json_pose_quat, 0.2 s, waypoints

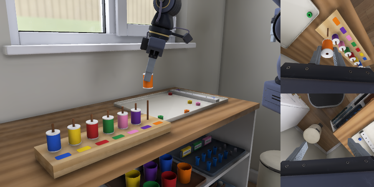R 377 -9 292, 0 0 -100, 0 100 0, 110. L 181 585 176, 4 25 -97, -99 15 0, 30. Base. Camera -527 665 289, 97 -8 -23, -8 -100 0
{"right": {"position": [0.377, -0.009, 0.292], "rotation": [0.001, 0.000, -1.000, 0.001], "gripper": 0.110}, "left": {"position": [0.181, 0.585, 0.176], "rotation": [0.098, -0.645, 0.753, 0.081], "gripper": 0.030}, "base": [0.000, 0.000, 0.000]}

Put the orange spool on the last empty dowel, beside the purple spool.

{"right": {"rotation": [0.001, 0.000, -1.000, 0.000]}, "left": {"position": [0.181, 0.585, 0.134], "rotation": [0.099, -0.644, 0.754, 0.082], "gripper": 0.026}, "base": [0.000, 0.000, -0.001]}
